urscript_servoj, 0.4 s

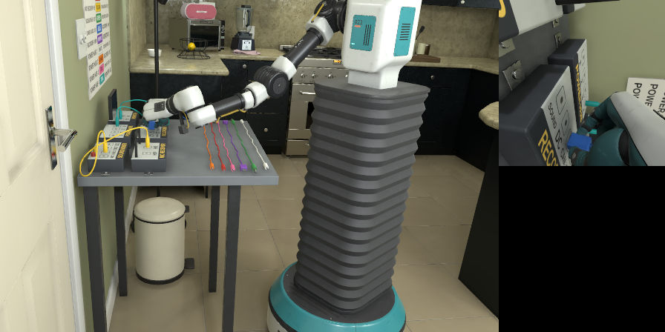R joints 41 9 36 -59 -62 32, 578 -476 910, -32 -70 -64, 87 -48 10, 5, tips 16 35 123, 15 64 126, 7 45 62, -10 43 55, -22 42 51. Torso joints 415. Base. Camera 1391 872 1338, -65 -68 -34, -73 68 6
servoj([0.7133, 0.1487, 0.6340, -1.0372, -1.0894, 0.5599])
rq_move(243)
set_thumb([0.016, 0.035, 0.123])
set_index([0.015, 0.064, 0.126])
set_middle([0.007, 0.045, 0.062])
set_ring([-0.010, 0.043, 0.055])
set_little([-0.022, 0.042, 0.051])
set_torso([0.415])
set_base([0.000, 0.000, 0.0000])

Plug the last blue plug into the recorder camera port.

servoj([0.7199, 0.1518, 0.6234, -1.0230, -1.0899, 0.5510])
rq_move(255)
set_thumb([0.021, 0.062, 0.112])
set_index([0.021, 0.032, 0.111])
set_middle([0.007, 0.045, 0.063])
